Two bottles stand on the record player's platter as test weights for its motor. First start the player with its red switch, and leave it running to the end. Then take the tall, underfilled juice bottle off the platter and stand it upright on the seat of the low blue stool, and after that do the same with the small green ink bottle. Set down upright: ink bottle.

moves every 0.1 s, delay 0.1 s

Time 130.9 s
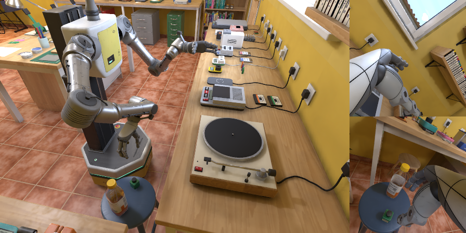C539 R449686416510598484439494421069t512508634i526594636m507594635r489543571e423598384 L542594513515491402402510484104t509510633i525388635m507387635r489387631e467664605

hold
hold
hold
hold
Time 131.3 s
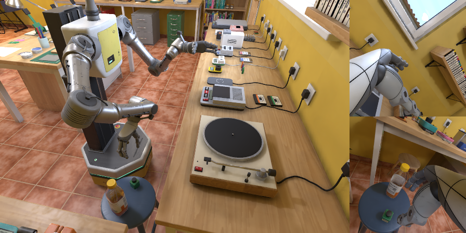C539 R449686416510598484439494421069t512508634i526594636m507594635r489543571e423598384 L542594513515491402402510484104t509510633i525388635m507387635r489387631e467664605

hold
hold
hold
hold
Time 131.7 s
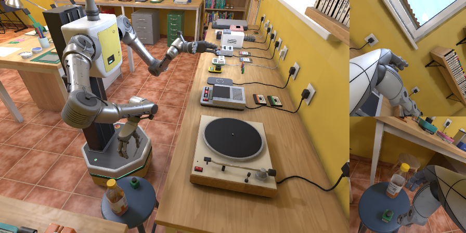C539 R449686416510598484439494421069t512508634i526594636m507594635r489543571e423598384 L542594513515491402402510484104t509510633i525388635m507387635r489387631e467664605

hold
hold
hold
hold
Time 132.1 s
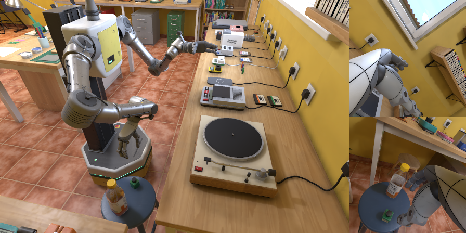C539 R449686416510598484439494421069t512508634i526594636m507594635r489543571e423598384 L542594513515491402402510484104t509510633i525388635m507387635r489387631e467664605

hold
hold
hold
hold
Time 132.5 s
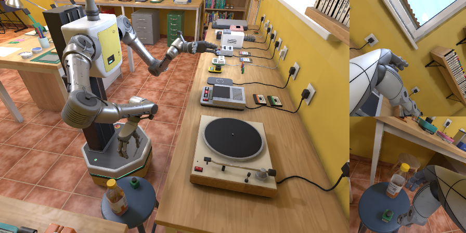C539 R449686416510598484439494421069t512508634i526594636m507594635r489543571e423598384 L542594513515491402402510484104t509510633i525388635m507387635r489387631e467664605

hold
hold
hold
hold
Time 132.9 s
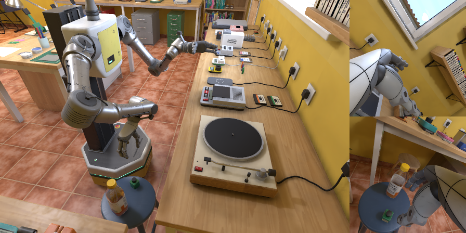C539 R449686416510598484439494421069t512508634i526594636m507594635r489543571e423598384 L542594513515491402402510484104t509510633i525388635m507387635r489387631e467664605

hold
hold
hold
hold
